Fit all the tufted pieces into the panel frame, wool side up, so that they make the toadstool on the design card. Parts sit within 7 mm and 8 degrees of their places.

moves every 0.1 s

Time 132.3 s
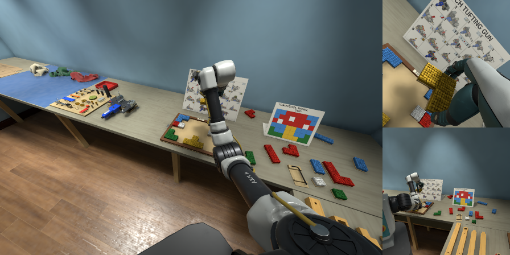C544 R533593393500600499511501599074t515503625i524592626m506592625r490542556l478542551e540600314 E474538

B484512533
B488509525
B493506516
hold
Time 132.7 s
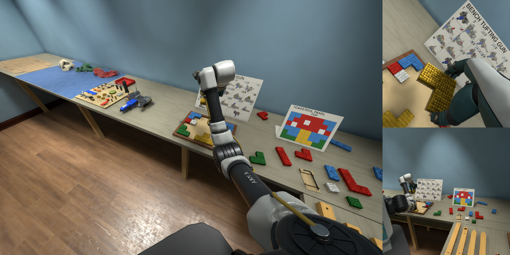C544 R533593393500600499511501599074t515503625i524592626m506592625r490542556l478542551e540601314 E474538

hold
hold
hold
hold
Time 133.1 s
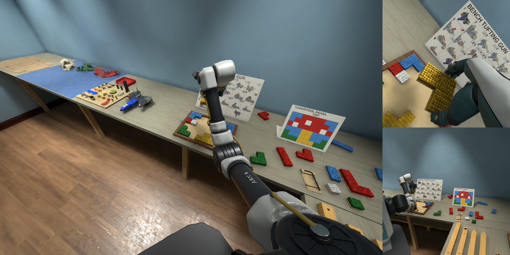C544 R532593393499600499511501599074t515503625i524592626m506592625r490542556l478542551e540600313 E474538

hold
hold
hold
R500501499500497500500
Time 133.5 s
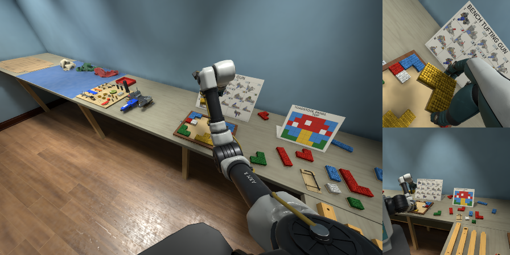C544 R532593393499600499511501599074t515503625i524592626m506592625r490542556l478542551e540601314 E474538

R500504498500494500500
R499509498500490500500
R499512499501487500500
R500515499501484500500
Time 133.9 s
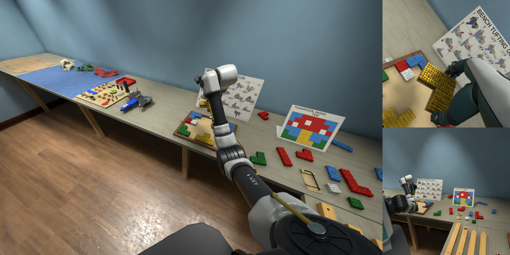C544 R532597393500600499500501600074t515503625i524592626m506592625r490542556l478542551e544603312 E474538

R500517499500482500500
R500518499500482501500
R499517498500482501500
R499517498501482500500
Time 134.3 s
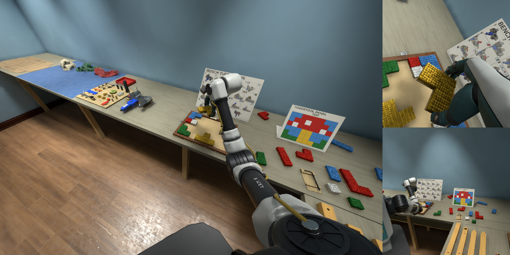C544 R532606393499600499471501596074t515503625i524592626m506592625r490542556l478542551e554606309 E474538

R499517499501482500500
R499517499500483500500
R500517499500483501500
R500518499500482501500
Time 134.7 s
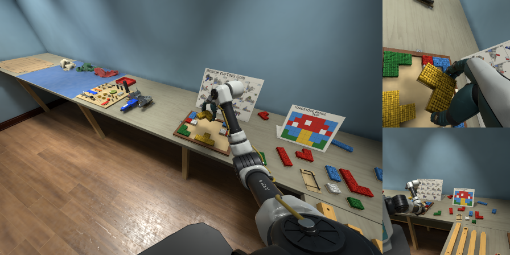C544 R532614393499600499447500585074t515503625i524592626m506592625r490542556l478542551e560607307 E474538

R500517499501482500500
R499517499501482500500
R499518499500482500500
R499518499500482500500
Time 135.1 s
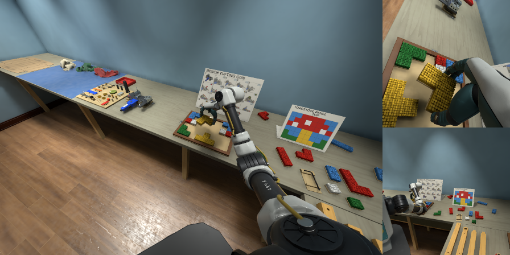C544 R532623393500600499426500567074t515503625i524592626m506592625r490542556l478542551e563606307 E474538

R499517499500483500500
R500516498500484500500
R500516498500486500500
R499515499501490500500
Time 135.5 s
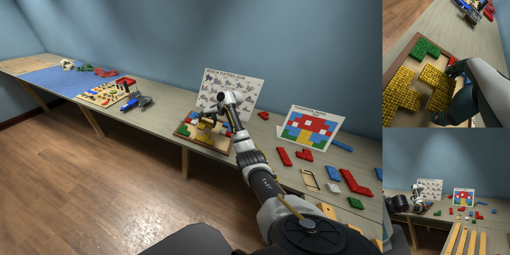C544 R532631393500600499412500547074t515503625i524592626m506592625r490542556l478542551e561605308 E474538

R499512499501493500500
R499505498
R499500498i499492500m500492500r500501499
hold
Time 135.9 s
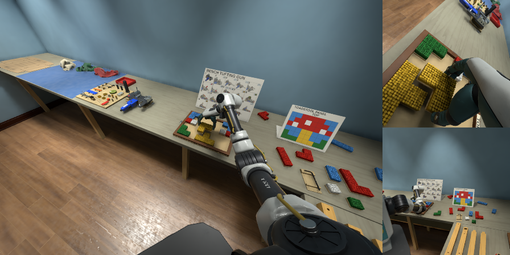C544 R532635393500600500409500542074t515503625i524592626m506592625r490542556l478542551e561605308 E474538

hold
R501501500
R501505501
R501507500
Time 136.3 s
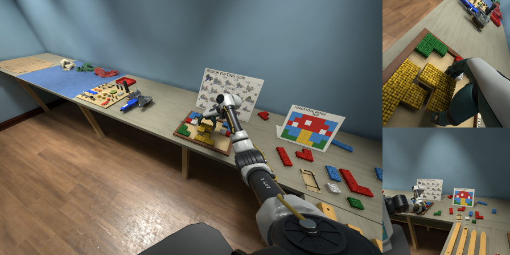C544 R532636393500600500409500542074t515503625i523592625m506592626r490543555l478542551e560605309 E474538

R500506499
R500506498
R500506498
R500506499
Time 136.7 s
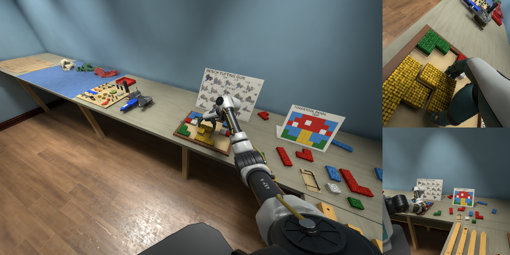C544 R532640393500600500409500542074t515503625i523592625m506592626r490543555l478542551e560606308 E474538

R499507499
R500507497
R501507495
R501503496
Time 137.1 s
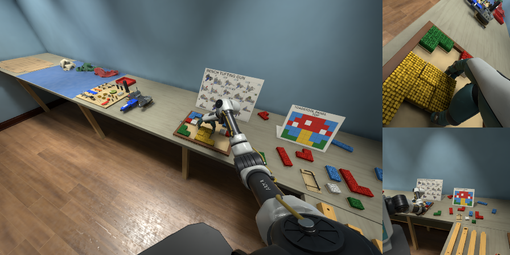C544 R532644393500600500409500542074t515503625i523592625m506592626r490543555l478542551e560607307 E474538

R500501498t501512500i499494500m500494500
Rt500504500i500498500m500498500
Rt500499500i500501500m500501500
Rt500497500i500503500m500503500
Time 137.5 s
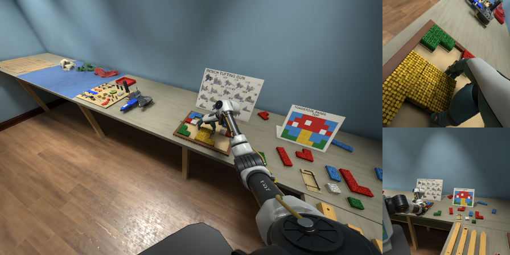C544 R532645393500600500409500542077t515502624i523594625m506594626r490543555l478542551e560607307 E474538

Rt500496500i500505500m500505500
hold
Rt500497500i500502500m500502500r500499504l500499503
Rt500498500r500499503
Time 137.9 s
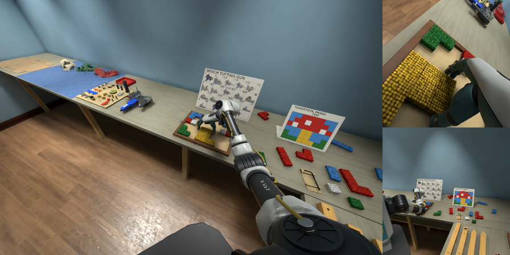C544 R532645393500600500409500542086t515497624i523598625m507598626r490542558l478541552e560607307 E474538

Rt500498500r500498507l501498506
Rr500499504l500499503
Rl500500503
Rr500500502l500500502
hold
R500497498r500500502
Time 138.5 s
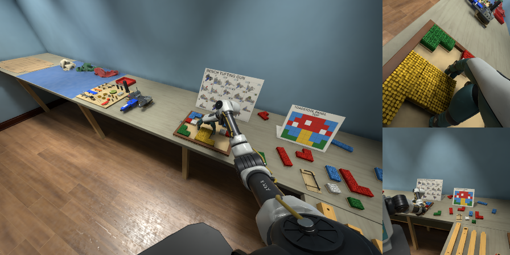C544 R532645393500600500409500542087t515496624i523598625m507598626r490541564l478540558e560607307 E474538

R500491498r500500502l501500501
R500484499500501500500t500506500i500494500m500495500r500499502l501499502
R500474500500502500500t500512500i500488500m500489500
R502466501500504500500t500512500i500488500m500489500
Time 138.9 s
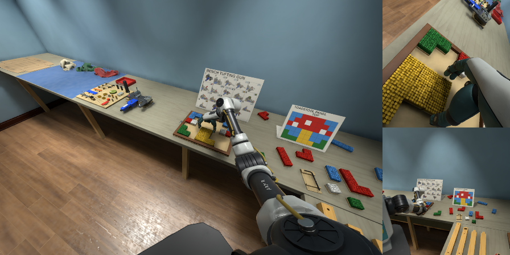C544 R533639393500600500410500543075t515502625i523591625m506592626r490540566l479539560e561606307 E474538

R505462504500507500500t500511500i500488500m500488500
R508462506500511500500t500501500i500499500m500499500
R510466508500514500500t500506500i500497500m500497499r500501499l500501499
R511469509500516500500t500503500i500496500m500495500r500501500
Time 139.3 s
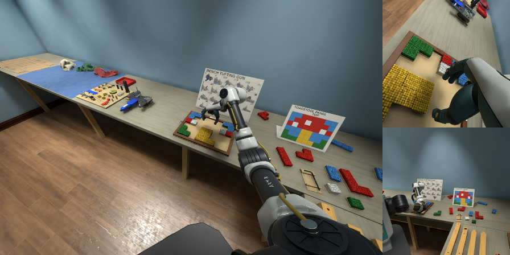C544 R536624396500600500417500556059t515510625i523583625m507585625r490540566l479539560e563602310 E474538

R511473510500517500500i500495500m500495500
R511473510500517500500t500502500i500499500m500499500r500500501
R510475509500516500500t500509499i500496500m500497499r500500499l500500499
R509478507500514500500t500502500i500498500m500498500r500499500l500500501
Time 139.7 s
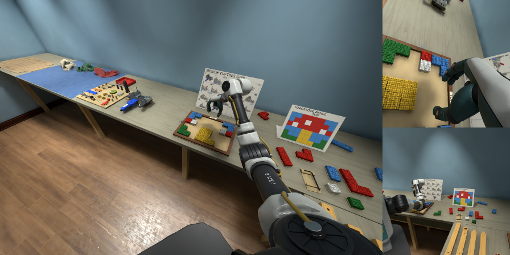C544 R541613401499600500434500575049t515515624i523579625m506580625r490541566l479540559e563598312 E474538

R507484505500510500500t500507499i500496499m500495499r500500498l500500499
R505488503500507500500t500497500i500502500m500501500r500500501l500500501
R502493501
hold
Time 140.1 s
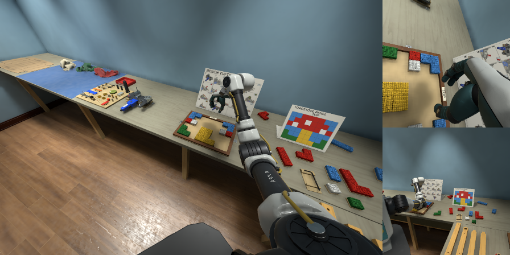C544 R543609403499600499443500582046t515517624i523578625m506578625r490540566l478539559e563596314 E474538

hold
hold
hold
B501498495
B504494485
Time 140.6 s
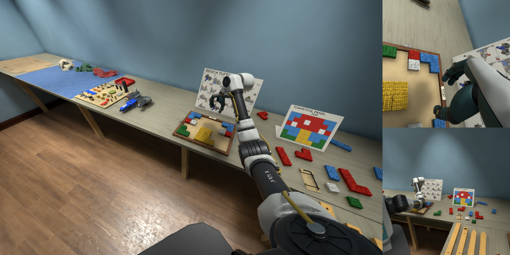C544 R543608403499600499443500582049t515515624i523579625m506579625r490540566l478539560e562596314 E474538

B507490474
B509486464
B510483454
B512480447
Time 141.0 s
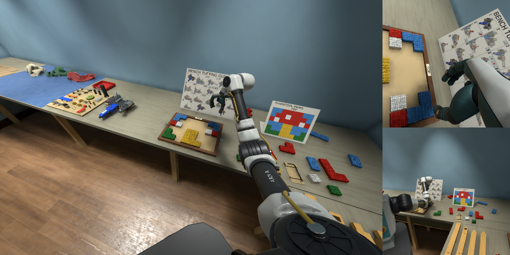C544 R543609403499600499443500582049t515515624i523579625m506579625r490540566l478539560e560596314 E474538

B514477439
B515474433
B516472429
B517470424
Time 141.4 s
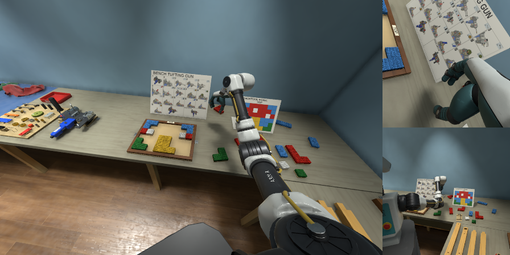C544 R544609403499600499443500582049t515515624i523579625m506579625r490540566l478539560e563596314 E474538

B517470423
B517469421
B517470422
B516471426
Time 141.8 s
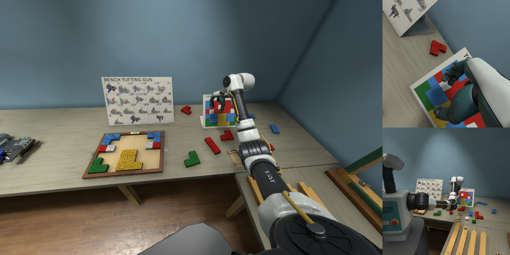C544 R543609402499600499443500582049t515515624i523579625m506579625r490540566l478539560e559596313 E474538

B515472428
B514475434
B513478441
B512481449
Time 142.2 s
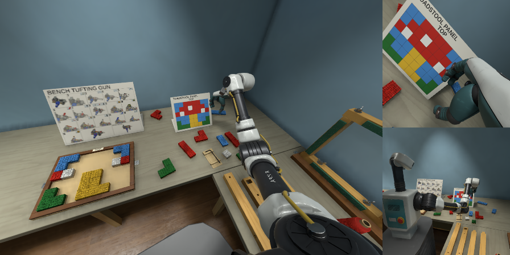C544 R543609402499600499443500582049t515515624i523579625m506579625r490540566l478539560e560596313 E474538

B510484458
B508488467
B505492478
B503496489
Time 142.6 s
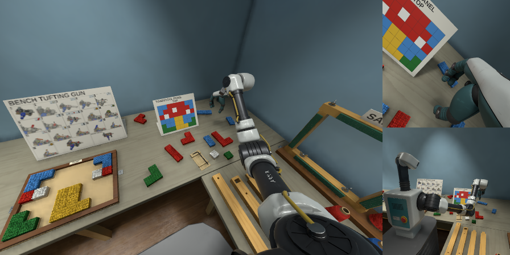C544 R543609402499600499443500582049t515515624i523579625m506579625r490540566l478539560e562596313 E474538

B503498497
B509500500
B518500500
B526500500
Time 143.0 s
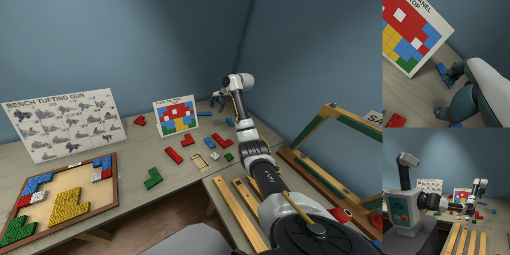C544 R543608403499600500442500582049t515515624i523579625m506579625r490540566l478539560e561596315 E474538

B533500500
B539500500
B541500500
B540500500
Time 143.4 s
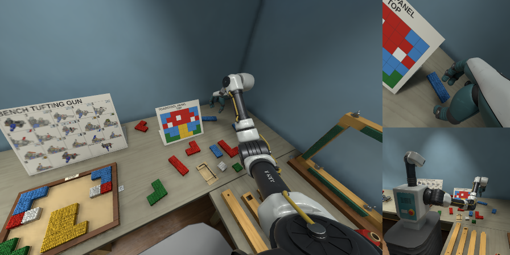C544 R543609403499600499443500582049t515515624i523579625m506579625r490540566l478539560e563596311 E474538

B538500500
B533500500
B526500500
B519500500
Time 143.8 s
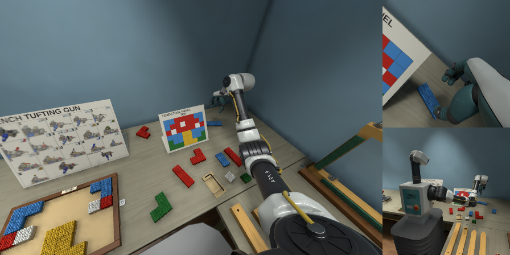C544 R543609402499600499443500582049t515515624i523579625m506579625r490540566l478539560e564596311 E474538

B509500501
hold
hold
hold
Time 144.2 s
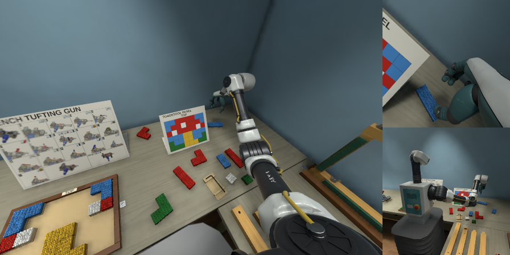C544 R543608402499600500443500582049t515515624i523579625m506579625r490540566l478539560e563596314 E474538

hold
hold
hold
hold
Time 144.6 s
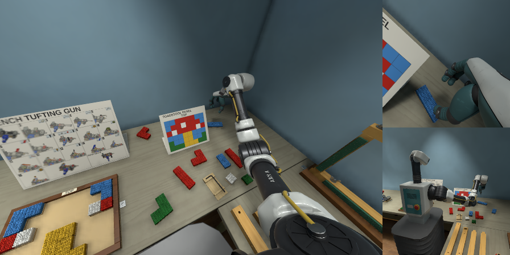C544 R543609403499600499443500582049t515515624i523579625m506579625r490540566l478539560e562596313 E474538

hold
hold
hold
R502502500500503500500
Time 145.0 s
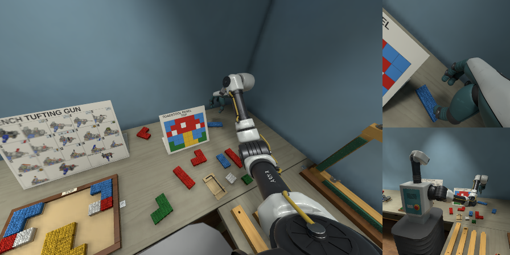C544 R543609403499600499443500582049t515515624i523579625m506579625r490540566l478539560e562596314 E474538

R504508503500506499500
R508515506501510499500
R511521508501514499500
R515525509500516500500
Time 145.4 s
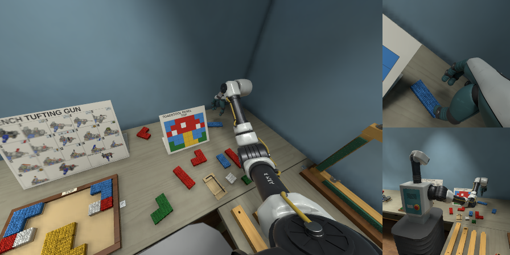C544 R547617406500600500458500591049t515515624i523579625m506579625r490540566l478539560e562599312 E474538

R515527510500517500500
R515528510500518500500
R514529510501518499500
R513531509501515499500
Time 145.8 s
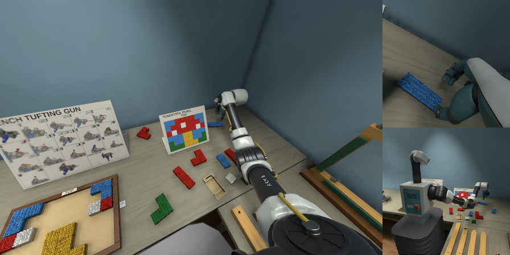C544 R554630411500600500482500598049t515515624i523579625m506579625r490540566l478539560e560602310 E474538

R510532507500512500500
R506527504500508500500
R503518501501504499500
R501508499
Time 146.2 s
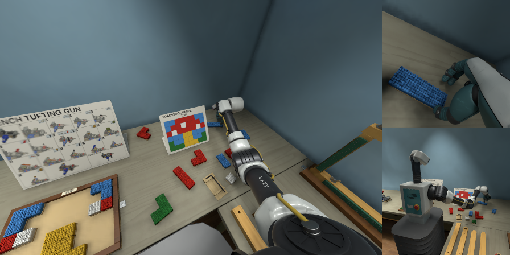C544 R557641413500600500492500600049t515515624i523579625m506579625r490540566l478539560e558604310 E474538

R500502498
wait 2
R499497499
hold
R500498498
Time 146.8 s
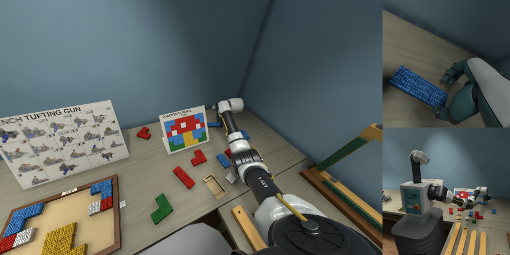C544 R557641413500600500492500600049t515515624i523579625m506579625r490540566l478539560e557604310 E474538

R500498496
R501499495
R501501496
R501505497
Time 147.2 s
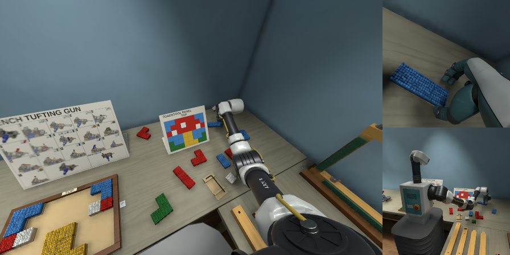C544 R557642412500600500492500600049t515515624i523579625m506579625r490540566l478539560e558605309 E474538

R500509498
R499510498t500505500i500495500m500496500
R499506499
R499501499t500505500i500495500m500496500
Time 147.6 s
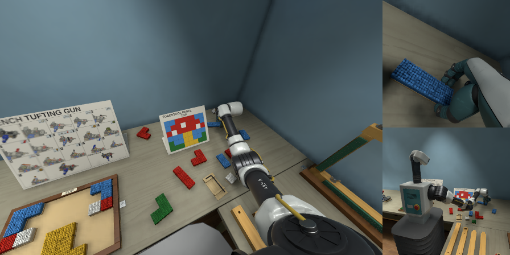C544 R557646412500600500492500600041t515519624i523575625m506576625r490540566l478539560e558606308 E474538

Rt500504500i500495500m500496500
Ri500495500m500496500
Rt500499500i500499500m500496500
Rm500496500
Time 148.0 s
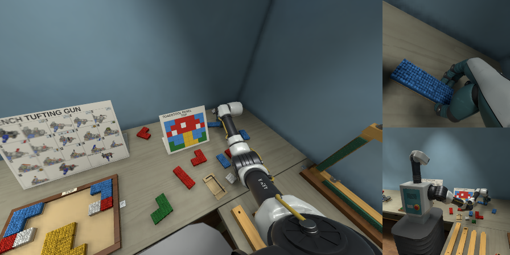C544 R557646412500600500492500600037t515520624i524572626m506572625r490540566l478539560e558606308 E474538

R500497498t500506499i500497499m500499500r500500499
R500492498t501513498i500493499m500497499r500500497l501500498
R500484499t501518496i499492498m500495498
R500473498t501516497i499492498r500500497l501500497
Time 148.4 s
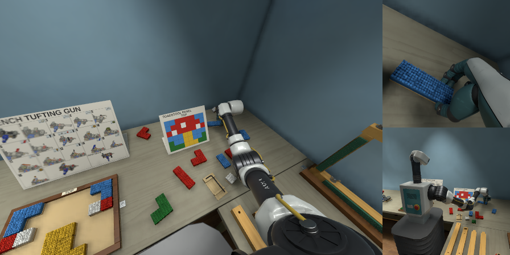C544 R557642412500600500492500600034t515522624i524571625m507572625r490540564l479540558e558606308 E474538

R500463496500501500500i499491498m499493498r500500497
R502456493500504500500r500500497l500500498
R504453489500507500500r500500497l500500498
R506451485500510500500
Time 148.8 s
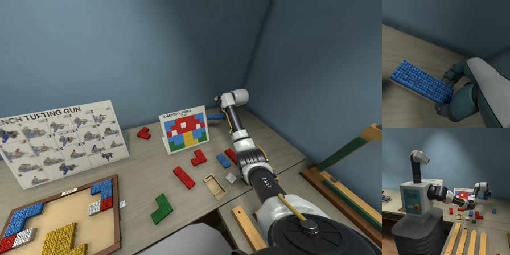C544 R558625409500600500499500600034t515522624i524571625m506571625r490540560l479540555e561604309 E474538

R508449481500513500500r500500497l500501498
R508448479500514501500
R509447477499515501500r500501498l500501498
R509448478499515500500
